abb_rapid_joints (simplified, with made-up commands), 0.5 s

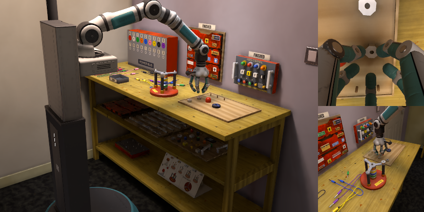R joints 8 65 66 0 49 -44, 722 -90 71, 0 0 -100, 80 60 0, 38, tips 0 -27 146, 26 -9 147, 16 22 147, -16 22 147, -26 -8 147. Torso joints 837. Base. Camera -574 -1649 704, 51 79 -35, 84 -54 1
MoveAbsJ [7.8,64.7,66.2,0.0,49.2,-44.4], v10, fine, tool0;
g_MoveTo 38.0;
Set_thumb [0.0,-26.7,146.2];
Set_index [25.6,-8.9,146.7];
Set_middle [16.3,21.9,146.6];
Set_ring [-16.1,21.7,146.9];
Set_little [-25.7,-8.4,146.9];
Set_torso [836.6];
Set_base [0.0,0.0,0.0];

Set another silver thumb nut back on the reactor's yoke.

MoveAbsJ [7.6,67.3,64.3,0.0,48.5,-44.1], v30, fine, tool0;
g_MoveTo 37.9;
Set_thumb [0.0,-26.8,146.2];
Set_index [26.4,-9.3,145.9];
Set_middle [16.2,21.8,146.7];
Set_ring [-16.0,21.6,146.9];
Set_little [-25.8,-8.7,147.0];
Set_base [0.0,0.1,0.0];
